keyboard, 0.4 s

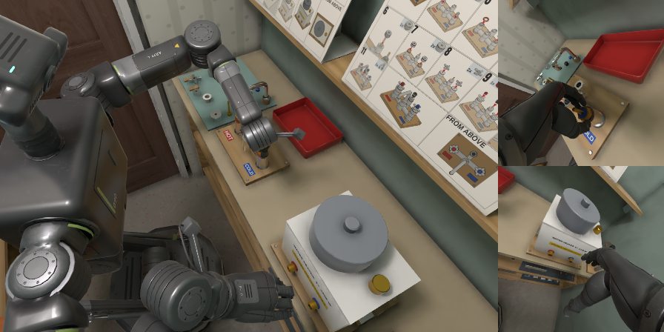R -3 599 112, -1 100 0, 99 1 17, 96, tips 15 -12 123, 21 106 124, 4 106 125, -13 107 122, -28 104 102. L 30 735 572, 1 100 0, 2 0 -100, 29, tips 15 -24 124, 24 -69 125, 7 -68 125, -10 -40 66, -21 -39 60. Base. Camera 834, -2 82 57, 100 2 0

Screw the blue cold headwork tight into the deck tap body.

R> w1 L> w1 q1 x6 index 0 6 0 middle 0 1 -1
